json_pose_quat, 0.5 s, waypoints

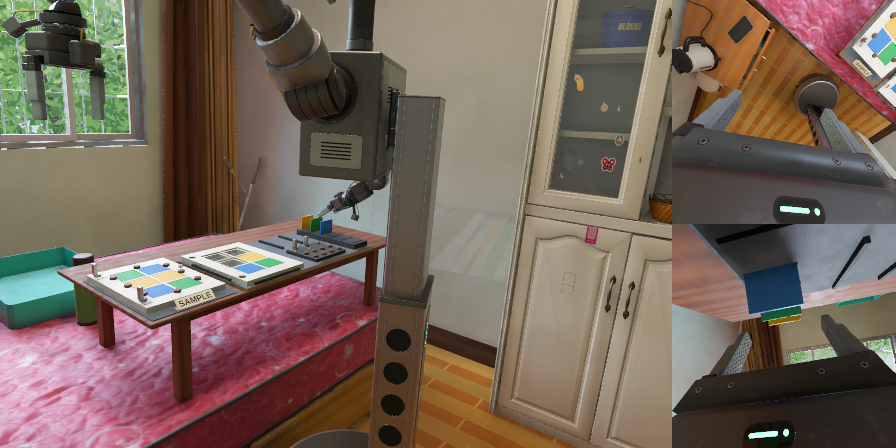R 326 -703 912, 76 -30 -58, 35 94 -3, 98. L 420 506 1312, 0 0 -100, 0 -100 0, 110. Base. Camera -243 1154 1337, 27 -93 -24, -96 -29 5
{"right": {"position": [0.326, -0.703, 0.912], "rotation": [0.449, 0.153, 0.875, -0.094], "gripper": 0.098}, "left": {"position": [0.420, 0.506, 1.312], "rotation": [0.000, 1.000, 0.000, 0.000], "gripper": 0.110}, "base": [0.000, 0.000, 0.000]}

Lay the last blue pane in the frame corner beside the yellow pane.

{"right": {"position": [0.321, -0.709, 0.853], "rotation": [0.453, 0.170, 0.871, -0.087]}, "left": {"position": [0.420, 0.506, 1.311]}}
